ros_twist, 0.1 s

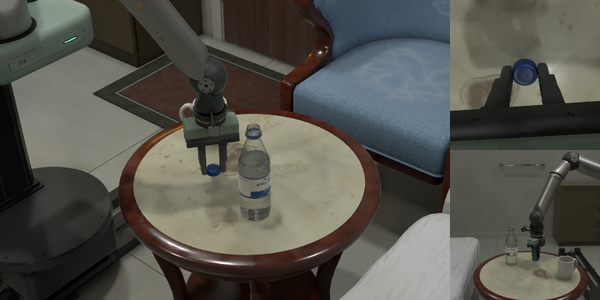R 591 113 596, -1 0 -100, -61 -79 0, 30. Camera 1498 -808 1545, -56 60 -57, 75 66 -4

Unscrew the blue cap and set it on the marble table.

twist: {linear: {x: 0.003, y: -0.003, z: -0.084}, angular: {x: 0.01, y: -0.02, z: -0.01}}
gripper: {position: 0.021}
